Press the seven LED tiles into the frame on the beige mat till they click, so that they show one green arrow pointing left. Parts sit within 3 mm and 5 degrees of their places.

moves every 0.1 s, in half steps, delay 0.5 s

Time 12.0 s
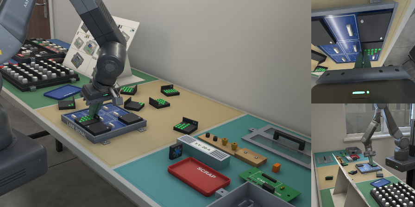C523 R456625503469588535425500434009e442485476

R501498499506500494500
R503496497511500486500
R501500499511500486500
R499510501507500493500
R499518504
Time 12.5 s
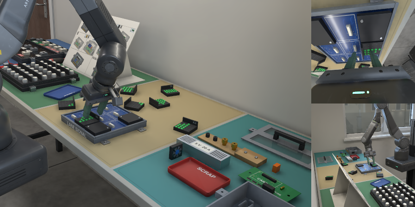C523 R456625503469588535425500434042e442485477

R497524506
R497524506
R497524506
hold
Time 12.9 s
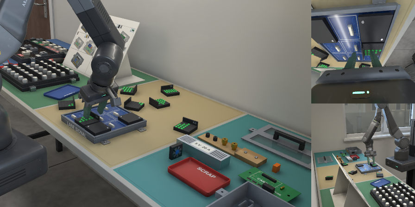C523 R456625503476588541426511434042e442484474

hold
R497492503
R499464501
R500444506501502496500
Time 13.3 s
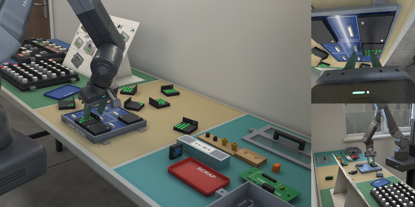C523 R456625503475588541426510434041e443484475

R506444517501506499480
R518460550501516501500
R531472582501526504500
R539482608503534506500
